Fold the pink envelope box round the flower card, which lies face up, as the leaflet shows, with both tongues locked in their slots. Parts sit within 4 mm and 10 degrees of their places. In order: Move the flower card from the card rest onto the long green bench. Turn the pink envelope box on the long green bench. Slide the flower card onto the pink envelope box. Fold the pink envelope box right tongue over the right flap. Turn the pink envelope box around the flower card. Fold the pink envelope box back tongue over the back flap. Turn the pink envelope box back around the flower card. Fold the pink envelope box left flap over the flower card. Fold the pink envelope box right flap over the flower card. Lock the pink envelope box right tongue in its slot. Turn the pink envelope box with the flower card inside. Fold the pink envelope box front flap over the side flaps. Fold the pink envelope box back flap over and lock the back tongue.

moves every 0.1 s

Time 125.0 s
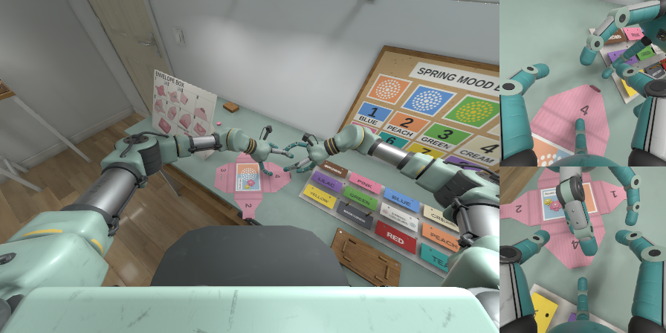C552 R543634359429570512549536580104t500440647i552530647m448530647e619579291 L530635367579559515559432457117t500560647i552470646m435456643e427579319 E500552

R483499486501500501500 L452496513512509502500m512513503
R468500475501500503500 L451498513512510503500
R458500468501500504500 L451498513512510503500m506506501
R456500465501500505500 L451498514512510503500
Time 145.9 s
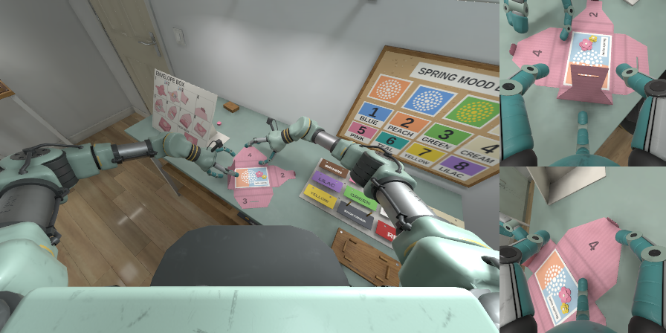C552 R507640384423563513564573525105t500440647i552530647m447531647e582587313 L478636354571570513550464421105t500560647i552470646m448470646e387573301 E500552

R507485496503498499500 L500496507495495498500
R514482492506495498500 L500493516490491496500
R519484488508492497500 L500492521486488495500
R521489485509491497500 L501491523485486495500
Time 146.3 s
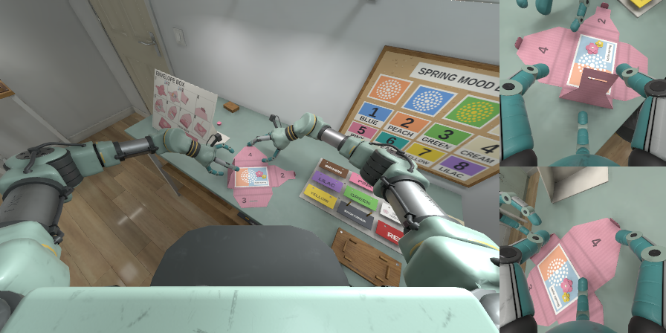C552 R511635382424564513564569533104t500440647i552530647m448530646e588584312 L478635359572568512555454431105t500560647i552470646m448470646e389573303 E500552

R521493483509491497500 L501491523485486495500
R520494482510491497500 L500491523486486495500
R520494481510490496500 L500491523486486495500
R520494481510490496500 L502491523486486495500
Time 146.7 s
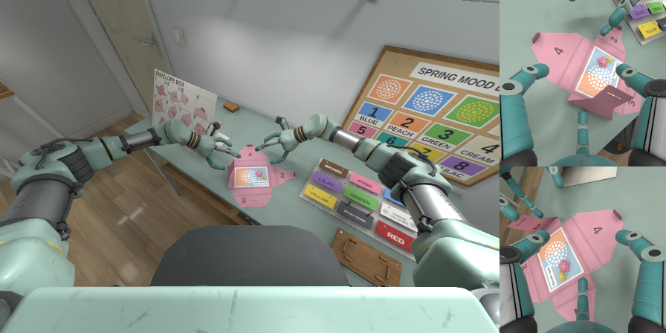C552 R518633375426566512562561549104t500440647i552530647m448530646e598583308 L478632368574566512563438452105t500560647i552470646m448470646e393574306 E500552

R520494482510491497500 L509491524486486495500
R519495482510491497500 L519494523487487495500
R520494482510491497500 L535498518491491497500
R520494483510490496500 L549503513495495499500
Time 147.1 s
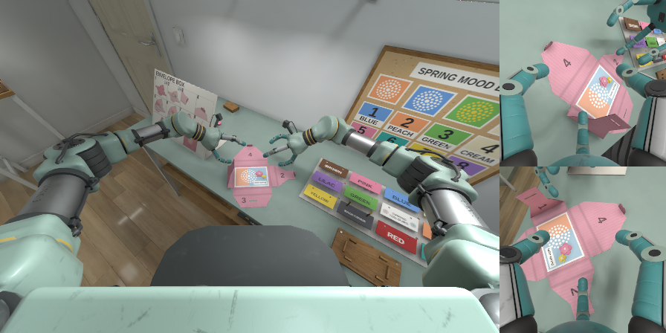C552 R526631369427567513558551564104t500440647i552530647m448530646e607581302 L485630377576563513564428474105t500560647i552470646m448470646e403575312 E500552

R522495483509490496500 L558506508
R524496483509491497500 L560509505500499500500
R528500484509492497500 L558511503499496499500
R532504487508493498500 L555512501497492499500
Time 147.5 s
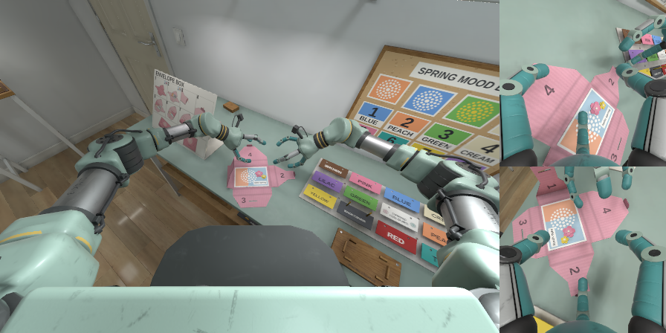C552 R535631363429569513552540576104t500440647i552530647m448530646e614579296 L506634380576563514565427477105t500560647i552470646m448470646e419577318 E500552

R534510492505495498500 L545511500494487498500
R532514497 L536509500493484498500
R521510500 L527509500491482498500
R509504500 L523507499492482498500
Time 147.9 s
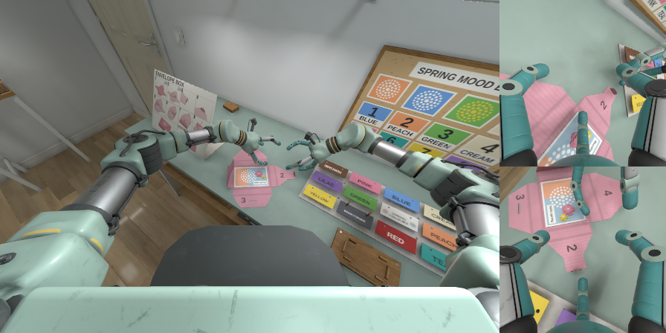C552 R546635362429569513549536580104t500440647i552530647m448530646e618580292 L521638381574563522566425496105t500560647i552470646m448470646e430579320 E500552

L515504499494488498500
hold
hold
hold
hold
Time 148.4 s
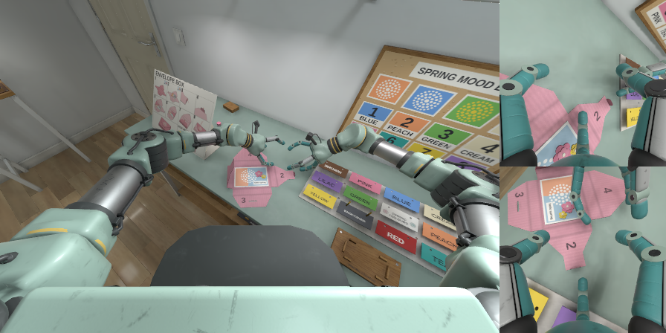C552 R547636362429570512549536580104t500440647i552530647m448530646e618580292 L525640382573563526564424507105t500560647i552470646m448470646e433578321 E500552

hold
R498499499 L498498497
R497499499 L497497497
hold
hold
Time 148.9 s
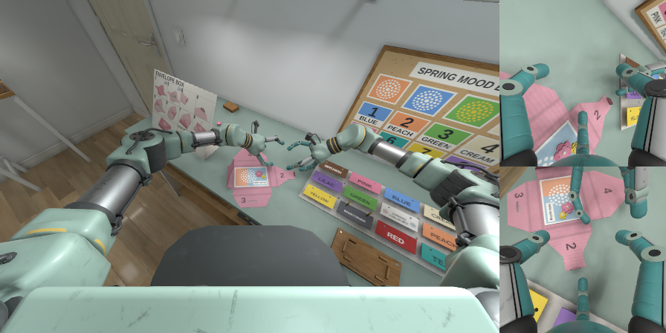C552 R547636362429570512549536580104t500440647i552530647m448530646e618580292 L525640381573563526564424507105t500560647i552470646m448470646e432578321 E500552

hold
R494505500 L498506497500497499500
R490511502 L497513497500494499500
R488513501 L498515497
R489510500500500500500 L499510498
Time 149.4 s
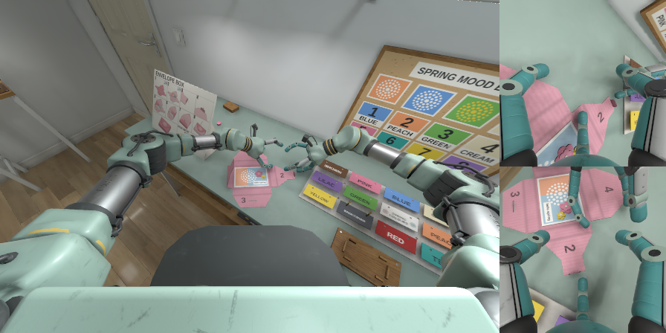C552 R544639363429570512549536580104t500440647i552530647m448530646e616582293 L524643381572563530563423510105t500560647i552470646m448471646e432579320 E500552

R491505499
R492502499 Lm499496501
R493500499
R493499499 Lm498494501
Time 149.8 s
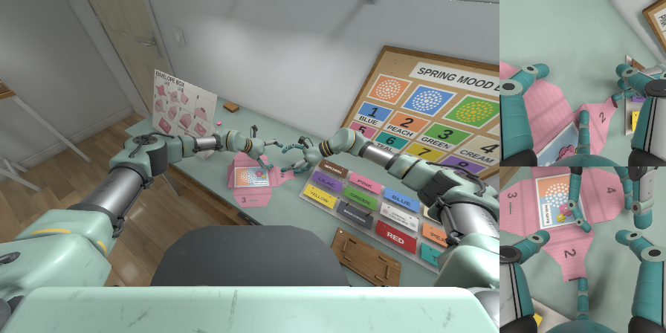C552 R541641363429570512549536579104t500440647i552530647m448530646e614583295 L524644381572563529563423511103t500560647i552470646m449474646e433580320 E500552

Lm498493500
R496499498m499500501 L501502498m497492500
R496498498 Lm497491500
hold
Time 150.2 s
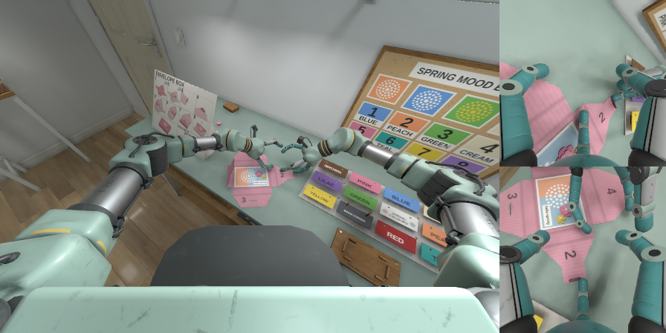C552 R541640363430570512549535579106t500440647i552530647m447532646e614583295 L524644381572563529563423511103t500560647i552470646m449473647e433580321 E500552

R497497499m501498501 Lm496490500
R497496498 Lm496490500
R497493497501498501500m502497501 Lm495489500
R497490496503496500500
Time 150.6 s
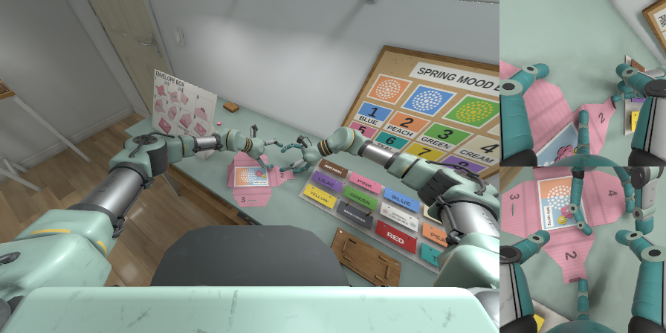C552 R540640363430570512549535580107t500440647i552530647m445533647e614583295 L525644381572563529563423511103t500560647i552470646m449473647e433580320 E500552

R495483495506494500500m504496501 Lm495488499
R492477493508493499500m505495500
R486472492509491499500m506495500 Lm495488499
R484473492509491499500 Lm494488499
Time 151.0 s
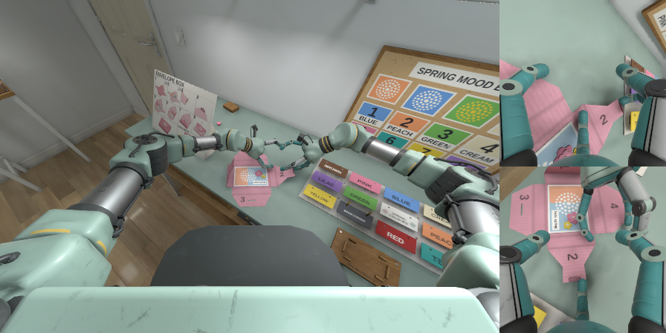C552 R538632361430570512542527587106t500440647i552530647m445531646e616579294 L524644381572563529563423511104t500560647i552470646m449471647e433580321 E500552

R495483495504495500500m507496500 L499503498m494488499
R511497499499501501500 Lm493488499
R522516502496505502500 Lm493487499
R524528501496505502500m499502500e501510494
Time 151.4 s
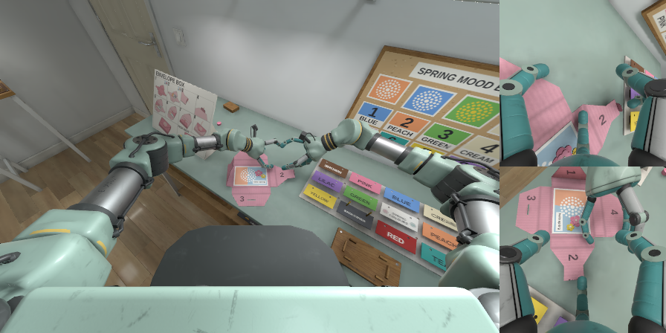C552 R540630360429570512540526588101t500440647i552530647m451527646e618578293 L525644382572563529563423512104t500560647i552470646m449471647e433580321 E500552

R516524500497503501500m497503500
R507511499
Lm493487498
R499499499m499501500
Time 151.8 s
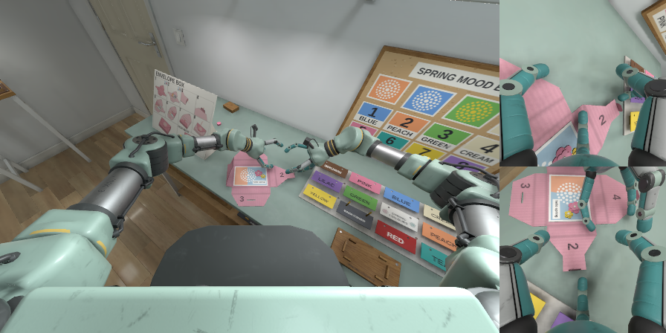C552 R544637360429569512542528586104t500440647i552530647m448530647e618581292 L525644382572563529563423512104t500560647i552470646m448471647e433580321 E500552

hold
R499499499 Lm493486498
R498504497 L500503496502502501500
R496508494 L501503495502503501500
R492508494499501500500 L501503495502504501500m492486498
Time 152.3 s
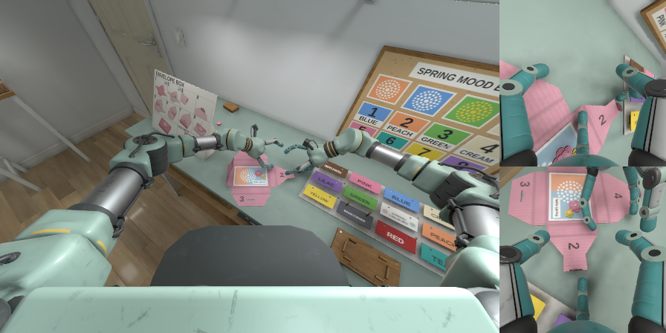C552 R544639360429569512542528586104t500440647i552530647m448530647e618581292 L525643381572563529563423510105t500560647i552470646m449470647e433580320 E500552

R489504496497502500500 L501503496502504501500
R481502495497503500500 L501503496502505501500
R476499494 L501503496502506501500m491487498
R479490490502498500500 L502503496503508501500
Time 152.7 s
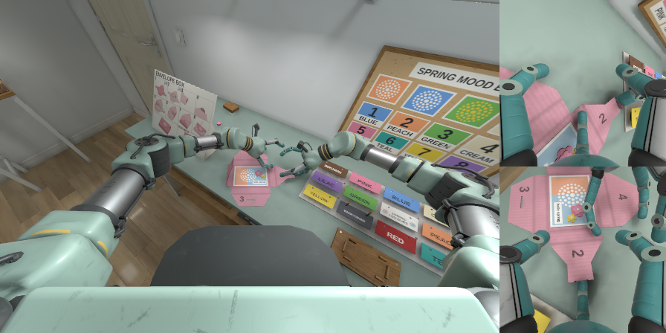C552 R538640358429570512545531584104t500440647i552530647m448530647e616583292 L526643381574563525564423505104t500560647i552470646m449470647e434582320 E500552

R485478488507493499500 L502503496503509501500m490487498
R487469486511489498500 L502503496
R482466486513487498500
R475470487514487498500 Lm490487498
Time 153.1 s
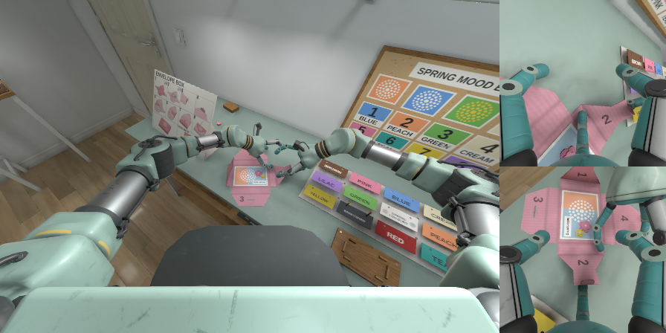C552 R532631353429569512535520592105t500440647i552530647m447531646e618579292 L527643381575563521565424499104t500560647i552470646m449470647e436583320 E500552

R468477489513487498500 Lm489487498
R464486490511489498500
R463492492509491498500
R464499495 Lm488487497
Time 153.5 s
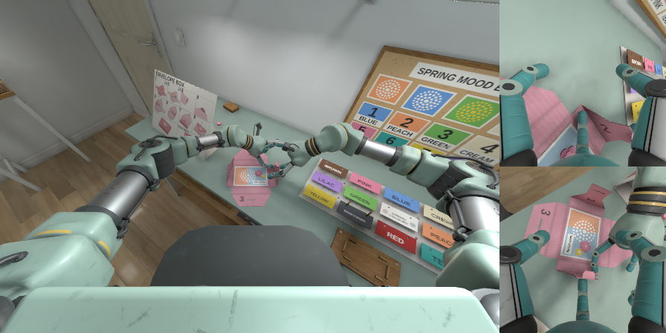C552 R520625350429570512521505598105t500440647i552530647m447531646e615577297 L527643381575563521564424499105t500560647i552470646m449469647e436583320 E500552

R470502497502497500500
R495501498
R521499500500501500500 L499504496
R538503503496505501500 Lm488487497
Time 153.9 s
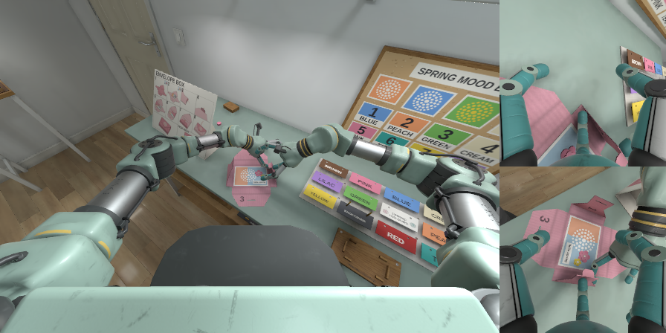C552 R517626349429570512519503598105t500440647i552530647m447530646e614578298 L527643381575563521564423499105t500560647i552470646m448470647e437583320 E500552

R539510505491509502500 L499502496
R529512508487512503500 L498497496
R516509509487513503500 L495490497501501500500m487487497
R506506508487513503500 L483485501503503500500m489489497
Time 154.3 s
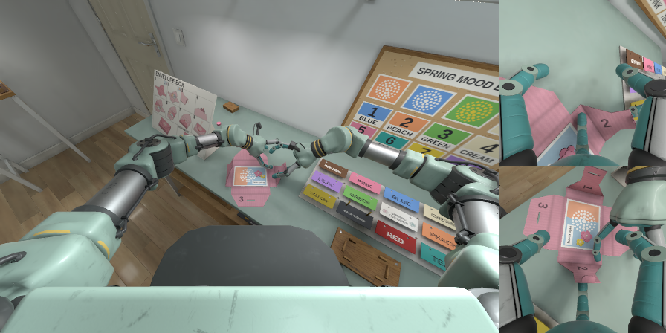C552 R528630352428569512532517593105t500440647i552530647m447530646e617579293 L526642380575563521565424499110t500560647i552470646m443464646e435582320 E500552

R502504507487513502500 L468483505505506501500m494493498
R501503507487513503500 L456486508506509501500m503503501
R501503506488512503500 L450493510507510501500m509510502
R501502503491508502500 L447499511507511501500m510511502
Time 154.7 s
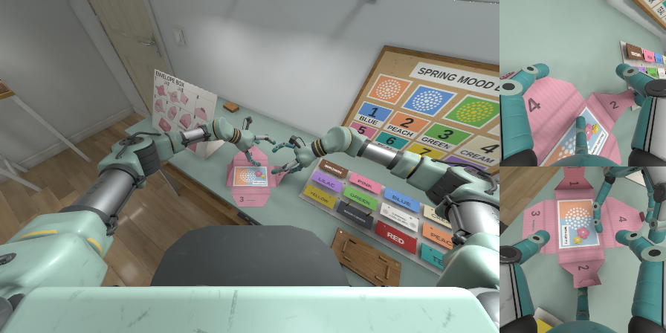C552 R530632355428568512545534583105t500440647i552530647m447530646e616580294 L512637384576563518565425487112t500560647i552470646m440462645e426581319 E500552

R501500501 L449502510507510502500
L456506507505507501500
R498498499 L467512503503504501500
R493495499 L480513500
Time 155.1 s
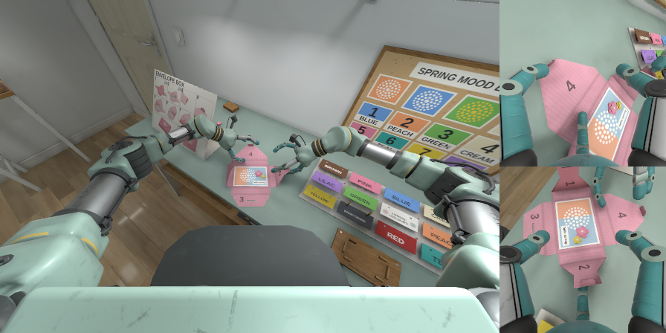C552 R530632356428568512548537580105t500440647i552530647m447530646e616580294 L496640387576563515564427476106t500560647i552470646m447469646e421583317 E500552

R487492498 L492508498
R476491498 L498503498500500500500
R468494499
R467501499 Lm499495500
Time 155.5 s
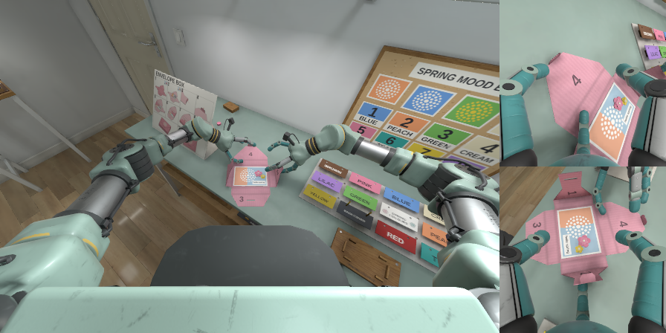C552 R522630356428568512548537580105t500440647i552530647m447530646e613580298 L494642387576563514564427476103t500560647i552470646m449473646e421584317 E500552

R472509499 Lm498494500
R482516498
R491518498 Lm498493500
R501517499 Lm498492500
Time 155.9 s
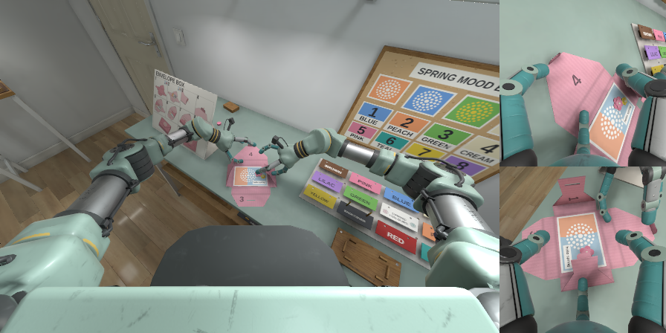C552 R515635356428568512548537580104t500440647i552530647m448530646e608584300 L494642387577563514564427476103t500560647i552470646m449473646e422584317 E500552

R507514499 Lm497491500
R507508499
Lm497491500
R500500500 Lm497490500
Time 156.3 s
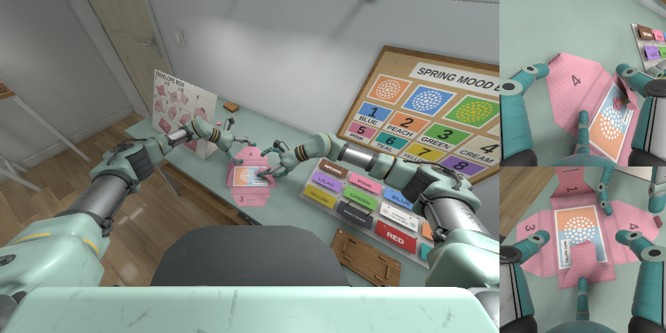C552 R517638356428568512548537580104t500440647i552530647m449530647e608586299 L494642387577563514564427476104t500560647i552470646m449472647e422584317 E500552

hold
Rm498501500 Lm496490500
R499499499 Lm496489500
Lm496489499
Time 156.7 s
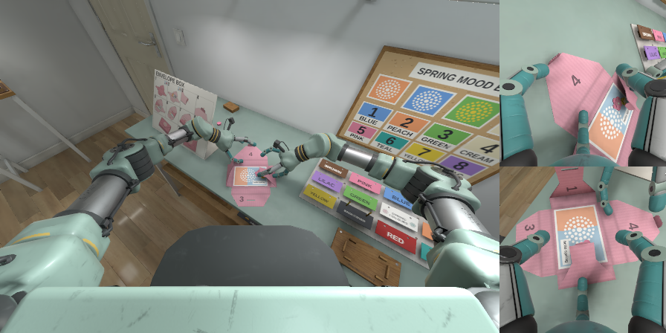C552 R517639356428568512548537580104t500440647i552530647m448529647e608586299 L494642387577563514564427476104t500560647i552470646m449472647e422584317 E500552

hold
Rm498502501 Lm495488499
hold
R501497499m498502500 Lm495488498
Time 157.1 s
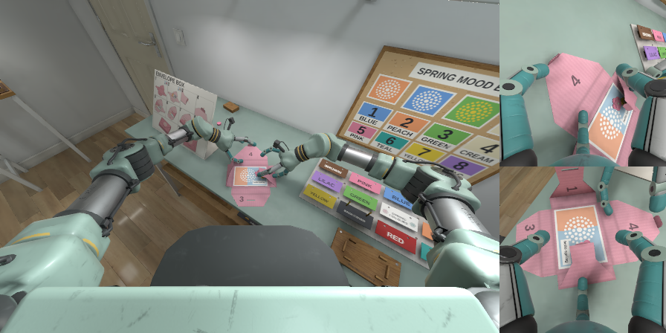C552 R517639356428568512548537580104t500440647i552530647m448530647e608586299 L494642387577563514564427476104t500560647i552470646m449471647e422584317 E500552

R504493498500501498500
R510493498 Lm494488498
R515497498 Lm494487498
R514504499
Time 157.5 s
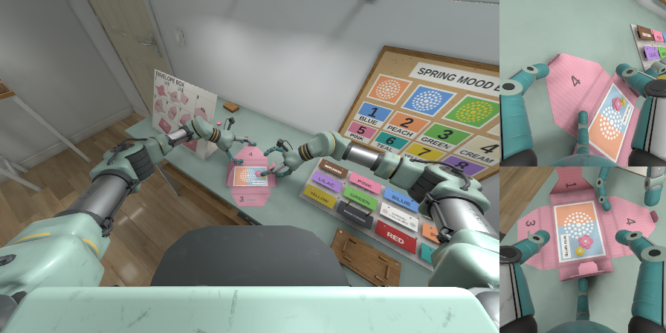C552 R521638356429569512549536579105t500440647i552530647m447531647e610584298 L494642387577563514564427476104t500560647i552470646m448471647e422584317 E500552

R506510499m501499500
R497511499
R492507499
R491502499 Lm494487498
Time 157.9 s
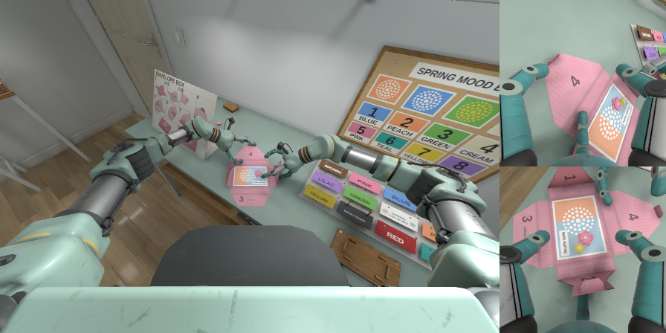C552 R521641356429569512549536579104t500440647i552530647m448530647e610586297 L494642387577563514564427476105t500560647i552470646m448470646e422584317 E500552

R491500499
R492499499
R494498499 Lm493487498
R496496499 Lm493487499
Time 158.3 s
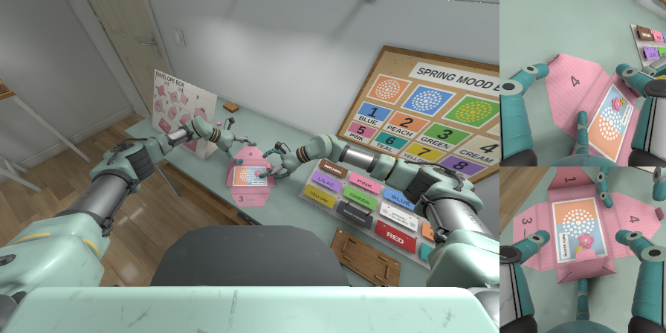C552 R519641356429570512549536579105t500440647i552530647m447531646e609586299 L494642387577563514564427476105t500560647i552470646m448470646e422584317 E500552

R496494499
R496492499
R496490499m502498500
R496489499500500501500m504497501
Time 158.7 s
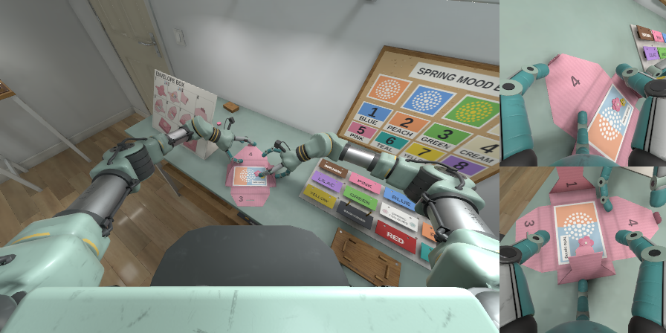C552 R518638356429570512549536579107t500440647i552530647m444532646e609585299 L494642387577563514564427476105t500560647i552470646m448470647e422583317 E500552

R496489499501500503500 Lm493488498
R495490499501500505500m506496501
R495492499501500506500
R493493499501500507500m508496501
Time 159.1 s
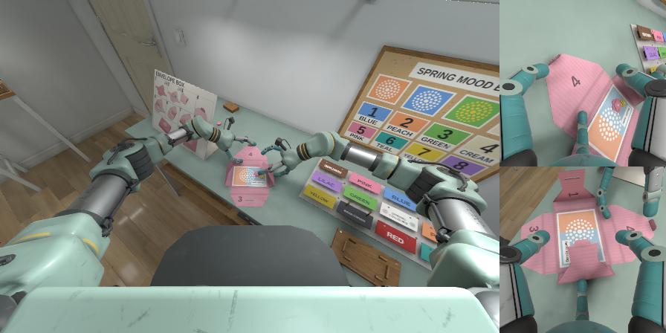C552 R517635356426566513547538580106t500440647i552530647m444531646e610585298 L494642387577563514564427476105t500560647i552470646m448470647e422583317 E500552

R491496499501500507500m508496500 Lm492488498
R490499499501500506500m508497500
R491501499501500504500
R499503500501500501500m502501501
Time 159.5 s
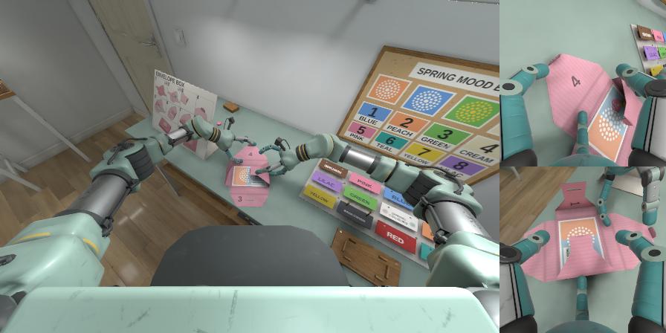C552 R515634355422561513545540580100t500440647i552530647m453526646e609587297 L494642387577563514564427476105t500560647i552470646m448470647e422583317 E500552

R510505500500500496500m500503501
R517506500499500492500m498505501 L500501498
R518504501499500491500m495507500 L502497498
R513502500499500493500m494507500 L503491498
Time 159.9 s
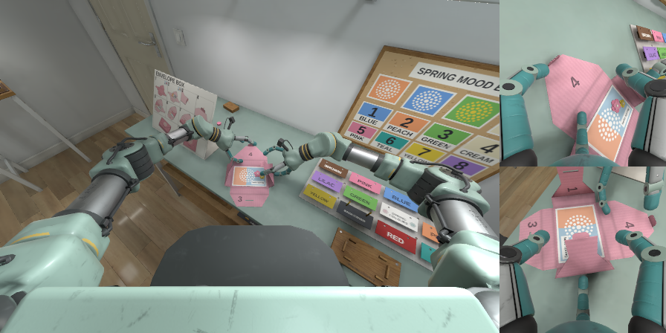C552 R520636356427568513548537580102t500440647i552530647m451530647e610585297 L495641387576563514564427476107t500560647i552470646m447466647e422583317 E500552

R507499500m496502500 L504484497
Rm497500500 L504483497m494494498
L503487497m501503500
L501494498m505509501
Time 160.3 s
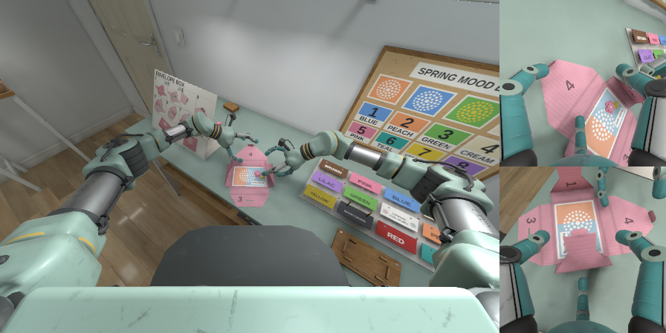C552 R522636355429569512549536579104t500440647i552530647m448531647e611583297 L496636387576563514564428475111t500560647i552470646m442461645e420580317 E500552

Lm506510502
Lm505507501
hold
hold
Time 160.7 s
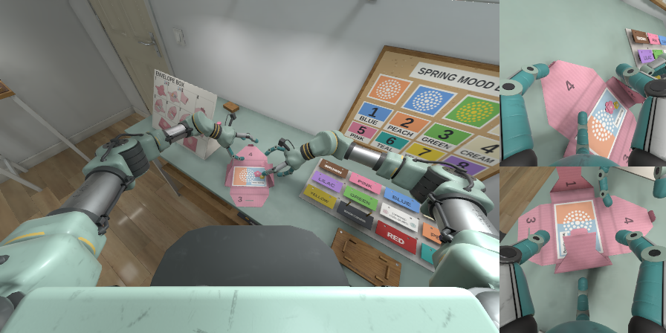C552 R522636355429569512549536579104t500440647i552530647m448531647e611583297 L496636387576563514564428475105t500560647i552470646m447469646e419580317 E500552

R503499499500498501500t500505500i497499500m502498500 L487485492500495500500t500498500i496503500m504502500
R506500499500496502500t500512500i491495500m509494500 L474472485500490500500t500490500i489507500m510506500e454478490
R508501499500495503500i491495500 L461467477500490500500i489507500m511506500e441475482
R508501499501495503500t500508500i491494500m510495500 L457473471t500491500i489506500m511506500e447479479
